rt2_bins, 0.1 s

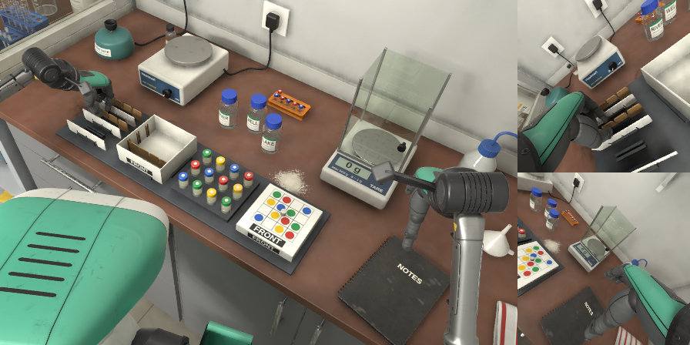R 434 -433 1138, 0 -1 -100, 100 0 0, 96, tips 15 -12 123, 21 106 124, 4 106 125, -13 107 122, -28 104 102. L 648 311 945, 3 -2 -100, -97 25 -3, 3, tips 15 -34 124, 16 -60 125, 6 -43 74, -10 -40 66, -21 -39 60. Base. Camera -67 -270 1724, 64 14 -76, 30 -95 8

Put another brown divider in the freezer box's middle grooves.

0 128 128 128 128 128 128 0 128 128 128 128 128 128 128 128 128 128 128 128 128 128 128 128 128 128 128 128 128 247 128 128 128 128 128 128 128 128 128 128 128 128 128 128 128 128 128 128
